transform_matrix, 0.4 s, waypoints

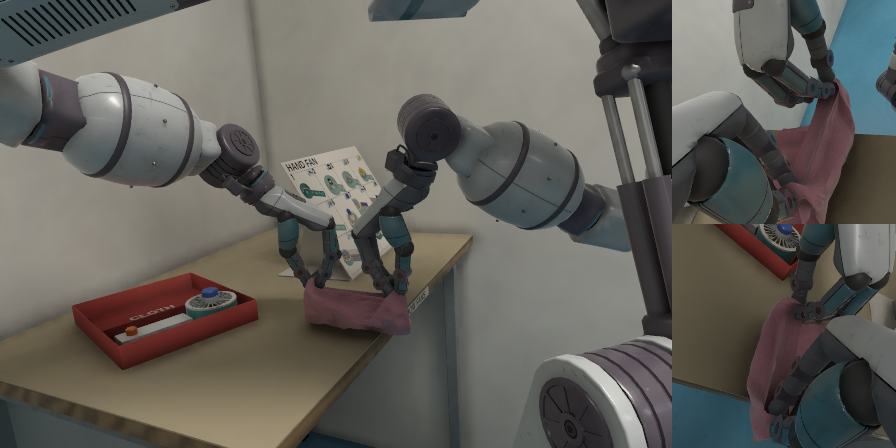R 296 141 87, -20 -14 -97, 79 56 -24, 0, tips 22 50 152, 30 68 154, 6 68 153. L 396 260 86, 0 0 -100, -2 100 0, 0, tips 22 -51 151, 30 -70 154, 6 -68 153. Base. Camera -432 378 358, 96 -20 -21, -22 -97 -8
right matrix: -0.581 0.789 -0.198 0.296 0.814 0.564 -0.138 0.141 0.003 -0.241 -0.970 0.087; gripper: 0.000; thumb: 0.022 0.050 0.152; index: 0.030 0.068 0.154; middle: 0.006 0.068 0.153
left matrix: -1.000 -0.020 0.004 0.396 -0.020 1.000 -0.005 0.260 -0.004 -0.005 -1.000 0.086; gripper: 0.000; thumb: 0.022 -0.051 0.151; index: 0.030 -0.070 0.154; middle: 0.006 -0.068 0.153
base: 0.000 0.000 0.000

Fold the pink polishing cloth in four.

right matrix: -0.389 0.913 -0.125 0.316 0.921 0.386 -0.049 0.132 0.004 -0.135 -0.991 0.093; thumb: 0.022 0.057 0.149; index: 0.029 0.061 0.151; middle: 0.006 0.067 0.153
left matrix: -0.931 -0.364 0.009 0.417 -0.364 0.931 -0.005 0.252 -0.007 -0.008 -1.000 0.092; thumb: 0.022 -0.055 0.150; index: 0.029 -0.065 0.152; middle: 0.006 -0.068 0.152
base: 0.001 0.000 0.000
